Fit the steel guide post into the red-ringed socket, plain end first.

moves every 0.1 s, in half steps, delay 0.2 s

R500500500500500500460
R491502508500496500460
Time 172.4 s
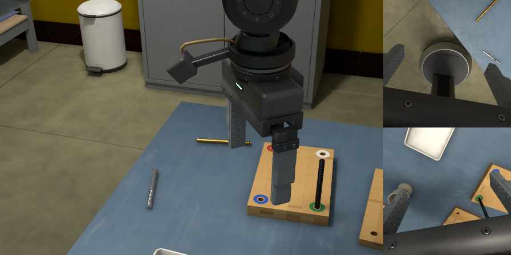C531 R517596380500600500468500595110e481511332 L485568482500600500532500405110e427495505

R481504521501490498460
R460512545501478496460
R436520569502464494460
R419530587504452495469e509502540
R409540596505444494500e512504556
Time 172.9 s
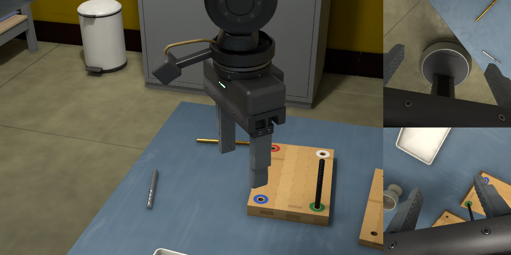C531 R509598389502600501454500589070e482511335 L485568481500600500532500405110e427495505

R414548590505442494500e516512561
R422554583507440495500e519522560
R433560572508438496500e518530555 L500500500
R445564561508440496500
R454568548510442497500
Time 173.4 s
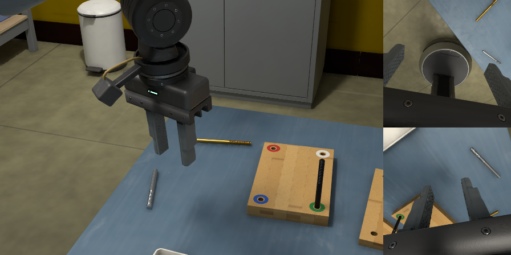C531 R488611411505600508416501554039e486515350 L485568482500600500532500405110e427495505

R466570537510444497500
R476568524508452499500
R487562513506462499500
R493546505504476498500
R496530502503488500500
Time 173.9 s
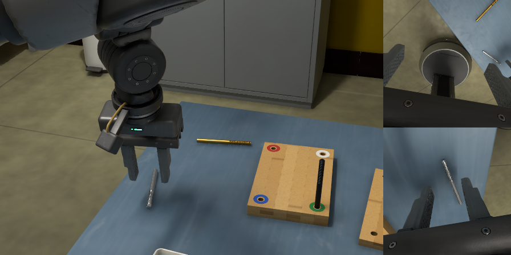C531 R480629420502599516401500510039e491529357 L485568482500600500532500405110e427495505

R499516502
R500506500500498500500
hold
hold
hold
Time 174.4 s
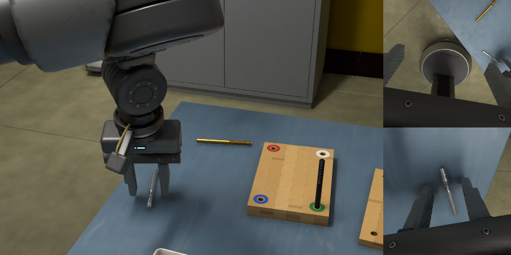C531 R479633420501599517400500504039e492533357 L485568482500600500532500405110e427495505

R500502500
R502506501
R503510500
R501512498e500504503
R500512500e502504501
R499512502e502506504
R499512502
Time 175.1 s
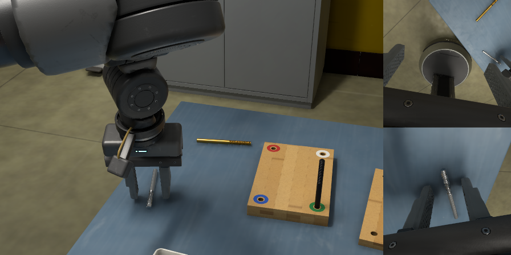C531 R480635420501599517400500504039e492534358 L485568482500600500532500405110e427495505

R500512500
R500500500
hold
hold
hold
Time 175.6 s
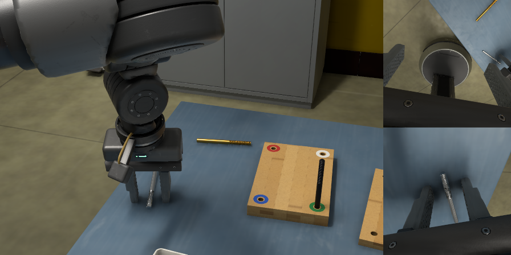C531 R479637420501599517400500504039e492535358 L485568482500600500532500405110e427495505

hold
hold
R500500500500500500461
hold
hold
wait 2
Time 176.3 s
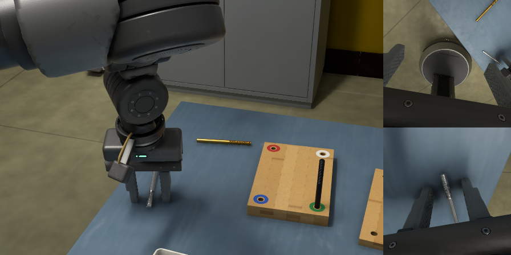C531 R480637420501599517400500504027e492535358 L485568482500600500532500405110e427495505

hold
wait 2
R500496500
R500490500
R502478501500494500500
R503470502500484500500
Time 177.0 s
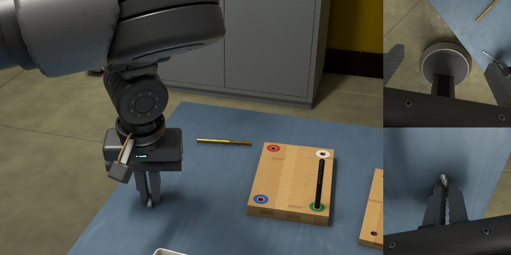C531 R480636420501599517400500504007e492534358 L485568482500600500532500405110e427495505

R509462505500468500500
R517456508500452500500
R527448514500438500500
R536446518500430500500e486454514
R545448523497426498500e482448536
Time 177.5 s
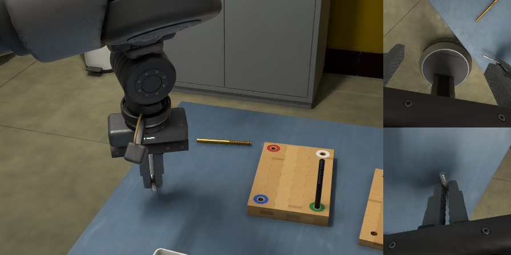C531 R482627421496599517403500477007e490527356 L485568482500600500532500405110e427495505

R556450529491424493500
R564456532479424481500
R568462536472424468500
R571468536472424455500e457466606
R574472535477426449500e467484581
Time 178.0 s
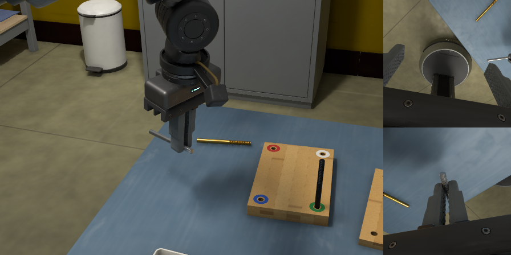C531 R496615428496600503438500422007e483514375 L486568481500600500532500405110e427495505

R575476534483426444500e478492551
R577480535490424441500e486492524
R571486536499426440500e512514484
R568492536506424441500e535534449
R562498534515424443500e553554407
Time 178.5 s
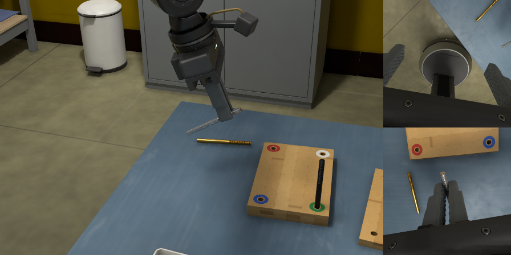C531 R515608438543590500501500400007e479512386 L485568482500600500532500405110e427495505

R555502528522426446500e556566376
R541504519526436454500e550570366
R529502512528446461500e537574372
R519504512530450465500e529596370
R514506508536456464500e521638369
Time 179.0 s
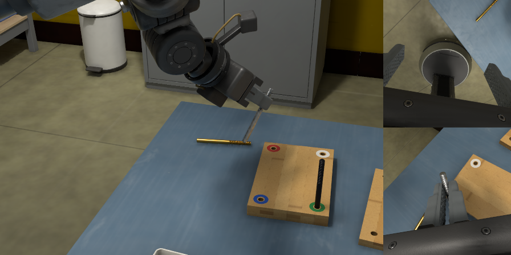C531 R529608446564561547559500419007e490527360 L486568481500600500532500405110e427495505

R513504503541466464500e509666388
R512502494539480470500e497648423
R506504492531490476500e489618453
R500502497520496485500e490576477
R497504498511500493500
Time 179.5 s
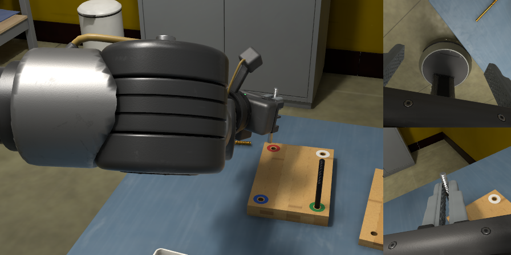C531 R532610447557525578580500441007e492560338 L486568481500600500532500405110e427495505

R498506499
R500510497
R500506500
hold
hold
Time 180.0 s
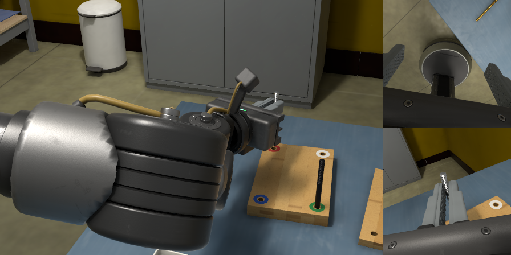C531 R532611447558517580581500441007e491566337 L485568482500600500532500405110e427495505

hold
hold
R500502500
R499506502
R499508502
R499510502
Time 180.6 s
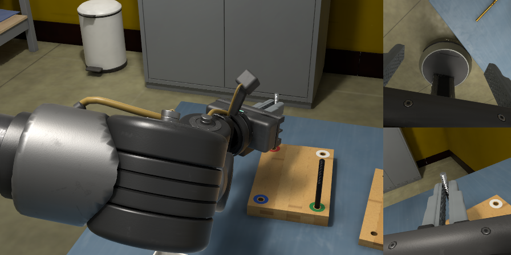C531 R532612447558517580581500441007e491566337 L485568482500600500532500405110e427495505

R500512500
R498512499
R498512499
R499512502
R500512500
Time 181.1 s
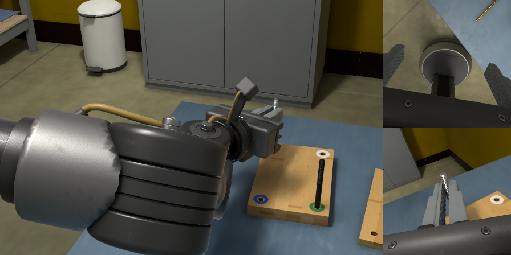C531 R532615447558517580581500441007e491569338 L485568482500600500532500405110e427495505

R500510500
R500512500
R500510500
hold
hold
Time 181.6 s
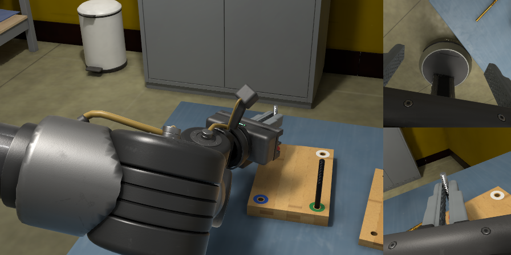C531 R532617447558517580581500441007e491571338 L485568482500600500532500405110e427495505

hold
R500504500499500502540
R500502500499500502540
R500502500500500500540
R498498499500500500536
R490494490
R485490478
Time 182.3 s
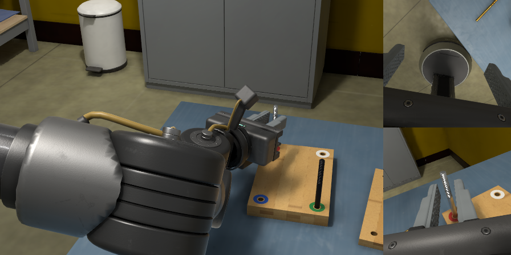C531 R532618447558517579581500441036e491571338 L485568482500600500532500405110e427495505

R476480466
R473468461
R470452461
R473444466
R481446475
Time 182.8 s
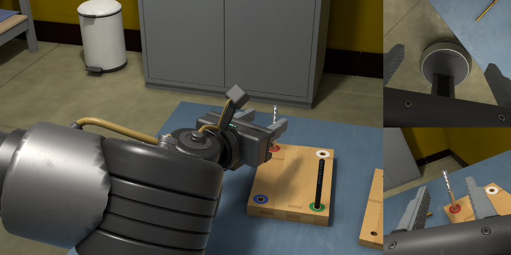C531 R527612440558517579581500441050e489567328 L485568482500600500532500405110e427495505

R488460486
R495478493
hold
hold
hold
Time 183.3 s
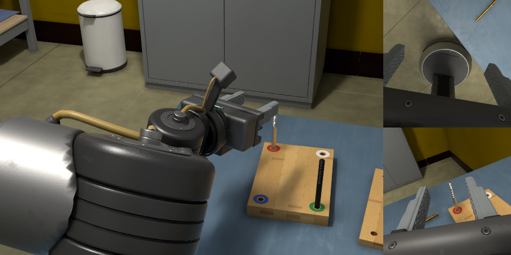C531 R523602435558517579581500441050e488561322 L485568482500600500532500405110e427495505

hold
hold
hold
hold
hold
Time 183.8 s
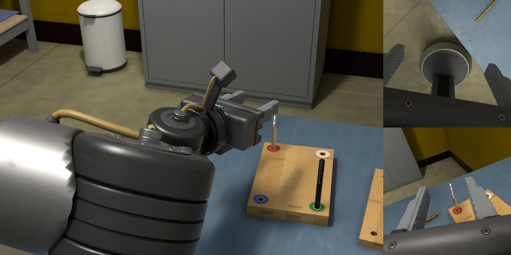C531 R523602435558517579581500441050e488561322 L485568482500600500532500405110e427495505

hold
hold
hold
hold
hold
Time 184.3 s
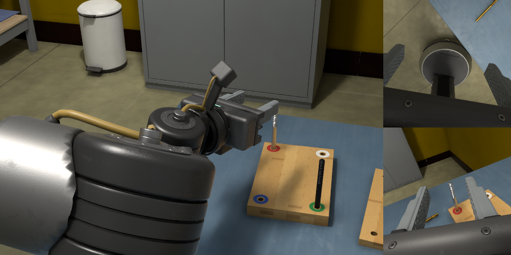C531 R523602435558517579581500441050e488561322 L485568482500600500532500405110e427495505

done
